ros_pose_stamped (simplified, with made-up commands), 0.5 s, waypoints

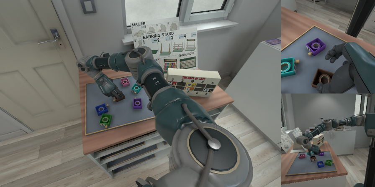R 518 -357 895, -12 -45 -88, -94 33 -4, 59, tips 15 10 124, 24 84 125, 6 84 125, -10 40 66, -21 39 59. Base. Head -50 48. Camera 106 -65 1421, 43 -51 -74, -77 -64 0
pose: {position: {x: 0.5181, y: -0.3573, z: 0.8948}, orientation: {x: 0.556, y: -0.795, z: 0.155, w: 0.186}}
gripper: {position: 0.0592}
thumb: {thumb_x: 0.0153, thumb_y: 0.0097, thumb_z: 0.1244}
index: {index_x: 0.0238, index_y: 0.0838, index_z: 0.1254}
middle: {middle_x: 0.0064, middle_y: 0.0840, middle_z: 0.1253}
ring: {ring_x: -0.0100, ring_y: 0.0403, ring_z: 0.0658}
little: {little_x: -0.0214, little_y: 0.0394, little_z: 0.0591}
base: {forward: 0.0000, left: 0.0000, turn_left: 0.000}
head: {pan: -0.872, tilt: 0.833}

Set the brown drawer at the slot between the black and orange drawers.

pose: {position: {x: 0.5337, y: -0.3425, z: 0.8899}, orientation: {x: 0.565, y: -0.784, z: 0.149, w: 0.207}}
gripper: {position: 0.0589}
thumb: {thumb_x: 0.0154, thumb_y: 0.0095, thumb_z: 0.1244}
index: {index_x: 0.0237, index_y: 0.0833, index_z: 0.1253}
middle: {middle_x: 0.0065, middle_y: 0.0842, middle_z: 0.1252}
little: {little_x: -0.0214, little_y: 0.0386, little_z: 0.0593}
base: {forward: 0.0000, left: -0.0001, turn_left: 0.000}
